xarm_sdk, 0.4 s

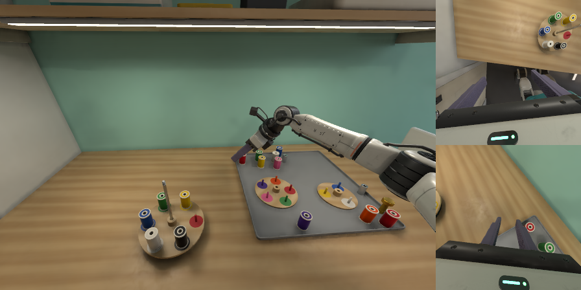R 667 -304 92, 48 37 -80, 60 -80 -1, 42. L 370 269 297, 0 0 -100, 0 -100 0, 128. Base. Head -20 30. Camera 155 -31 474, 81 -29 -50, -34 -94 0
right.set_servo_cartesian([667.0, -303.7, 91.6, -179.6, -37.3, 36.5])
right.set_gripper_position(276)
left.set_servo_cartesian([369.9, 269.2, 297.1, 180.0, 0.0, 0.1])
left.set_gripper_position(850)
base.move(0.0, 0.0, 0.0)
head.move(-19.8, 30.0)

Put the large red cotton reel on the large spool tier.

right.set_servo_cartesian([716.7, -352.6, 86.8, -180.1, -39.7, 29.6])
left.set_servo_cartesian([369.9, 269.4, 296.8, 180.0, 0.0, 0.1])
head.move(-19.7, 30.1)
